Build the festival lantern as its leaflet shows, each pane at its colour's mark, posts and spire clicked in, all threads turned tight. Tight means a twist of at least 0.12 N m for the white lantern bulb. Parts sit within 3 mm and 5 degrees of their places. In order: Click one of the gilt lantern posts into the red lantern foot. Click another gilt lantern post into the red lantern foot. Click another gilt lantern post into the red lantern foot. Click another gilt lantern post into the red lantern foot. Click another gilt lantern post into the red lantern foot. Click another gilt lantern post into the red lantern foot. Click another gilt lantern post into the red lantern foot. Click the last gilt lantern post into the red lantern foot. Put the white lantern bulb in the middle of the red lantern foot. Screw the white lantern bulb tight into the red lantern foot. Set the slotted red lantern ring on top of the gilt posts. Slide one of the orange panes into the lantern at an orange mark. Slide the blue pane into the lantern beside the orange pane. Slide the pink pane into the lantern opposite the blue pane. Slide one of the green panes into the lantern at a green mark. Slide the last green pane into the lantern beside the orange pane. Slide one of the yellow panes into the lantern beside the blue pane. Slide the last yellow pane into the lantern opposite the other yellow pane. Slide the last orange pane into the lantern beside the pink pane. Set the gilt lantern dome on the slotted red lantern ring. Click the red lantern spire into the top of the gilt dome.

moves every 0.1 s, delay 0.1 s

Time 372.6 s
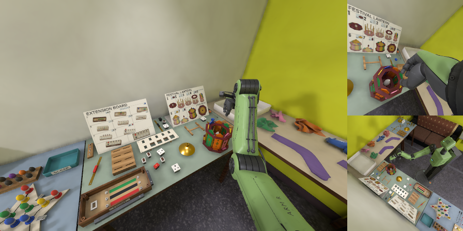C535 R574589386502600507527493596015t515532624i524562625m507562625r490541566e562594306

R500479500e500479500
R500479500e500479500
R500482500e500481499
R500486500e500484498
R500493500
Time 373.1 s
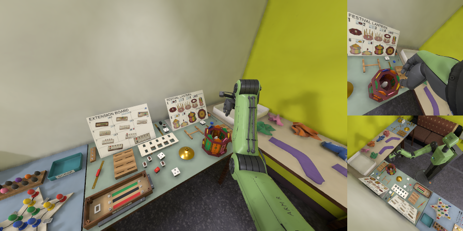C535 R574590386502600506527493596015t515532624i524562625m507562625r490541566e562594306

hold
hold
hold
hold
hold
B500500506
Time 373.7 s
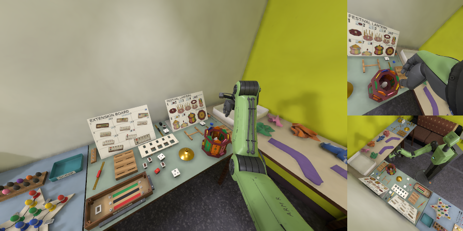C535 R574591386502600506527493596015t515532624i524562625m507562625r490541566e562594306

B500500521
R498499501 B500500540
R497499501500500500500 B500500552
R497500501 B500500553
B500500542
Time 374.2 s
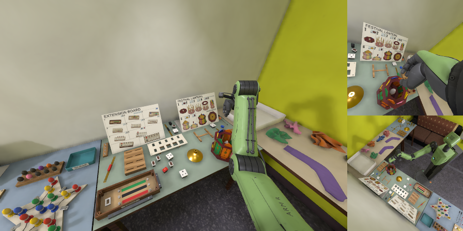C535 R574590386502600507527493596015t515532624i524562625m507562625r490541566e564593305

B500500522
hold
R503499499
R501499499
hold
